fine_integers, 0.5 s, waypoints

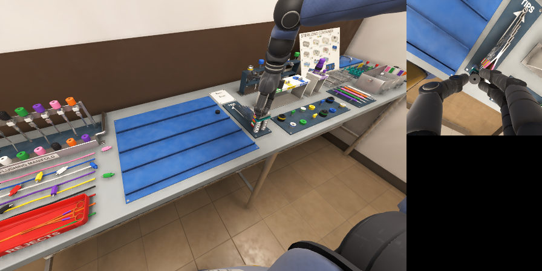R 629 -404 122, 0 0 -100, 68 -74 0, 20, tips 0 -22 176, 15 19 178, -15 20 178. Base. Head -14 44. Camera 135 -26 538, 69 -17 -70, -24 -97 0
62851,-40353,12162,29265,11401,-42,1955,0,-2244,17636,1517,1939,17807,-1517,1982,17831,0,0,0,-2456,7705

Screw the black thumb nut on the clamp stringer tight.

62897,-40409,12156,29860,9848,-37,125,0,-1940,17562,1517,1329,17746,-1517,1277,17771,-3,-1,3,-2437,7706
